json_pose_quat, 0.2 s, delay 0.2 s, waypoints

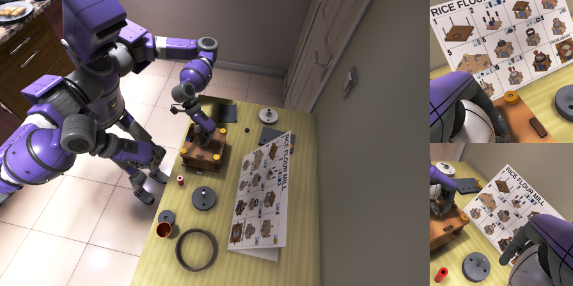R 458 -215 1163, 0 0 -100, 80 61 0, 28, tips 15 17 124, 15 76 125, 6 44 74, -10 40 66. L 502 33 987, 7 -34 -94, -98 -17 -1, 0, tips 16 -37 124, 16 -56 125, 7 -46 63, -10 -43 56. Base. Camera 798 -405 1786, -27 48 -83, 87 50 1
{"right": {"position": [0.458, -0.215, 1.163], "rotation": [0.001, -0.444, -0.896, 0.001], "gripper": 0.028, "thumb": [0.015, 0.017, 0.124], "index": [0.015, 0.076, 0.125], "middle": [0.006, 0.044, 0.074], "ring": [-0.010, 0.040, 0.066]}, "left": {"position": [0.502, 0.033, 0.987], "rotation": [0.107, 0.753, -0.634, 0.137], "gripper": 0.000, "thumb": [0.016, -0.037, 0.124], "index": [0.016, -0.056, 0.125], "middle": [0.007, -0.046, 0.063], "ring": [-0.010, -0.043, 0.056]}, "base": [0.000, 0.000, 0.000]}

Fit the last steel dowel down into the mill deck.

{"right": {"position": [0.459, -0.216, 1.163]}, "left": {"rotation": [0.103, 0.753, -0.635, 0.136], "thumb": [0.016, -0.048, 0.121], "index": [0.018, -0.045, 0.121], "middle": [0.007, -0.045, 0.063], "ring": [-0.010, -0.042, 0.057]}}
